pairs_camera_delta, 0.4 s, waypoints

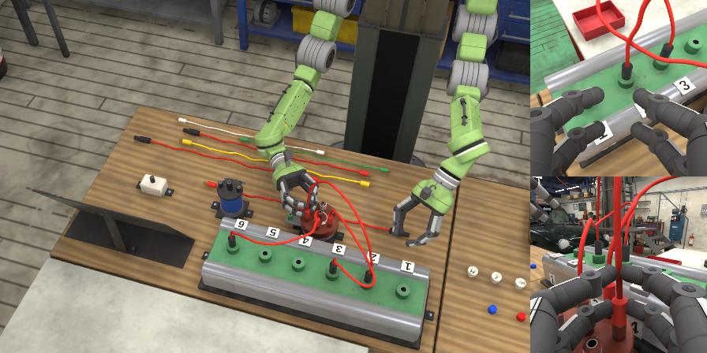R 110 80 1585, 38 71 -59, -92 30 -25, 1, tips 19 -8 143, 18 9 145, -18 12 145, -18 -11 145. L 335 141 1431, -50 82 27, -67 -56 48, 25, tips 18 20 147, 18 -21 147, -18 -21 147, -18 20 147. Base. Camera 2252, -2 -61 -79

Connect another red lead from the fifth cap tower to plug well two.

R: position x=+0 y=+4 z=+7 rotation rx=+2.1 ry=+0.2 rz=-0.2 grip=-1 thumb thumb_x=+0 thumb_y=+37 thumb_z=-30 index index_x=+0 index_y=-51 index_z=-51 middle middle_x=+0 middle_y=-54 middle_z=-52 ring ring_x=+0 ring_y=+53 ring_z=-51 | L: position x=-2 y=+4 z=+0 rotation rx=+0.2 ry=+0.1 rz=-0.1 grip=+1 index index_x=+0 index_y=+0 index_z=+0 middle middle_x=+0 middle_y=+0 middle_z=+0 ring ring_x=+0 ring_y=+0 ring_z=+0 | base forward=+0 left=+0 turn_left=+0.0
